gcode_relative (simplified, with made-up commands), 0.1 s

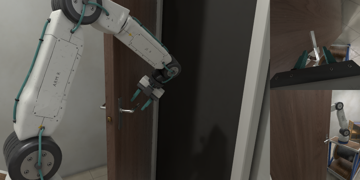R 690 -207 1045, 7 59 -80, 0 -80 -59, 52. Camera -164 -448 1337, 93 28 -25, 29 -96 1

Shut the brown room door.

G91 G1 X3.5 Y5.4 Z-8.6
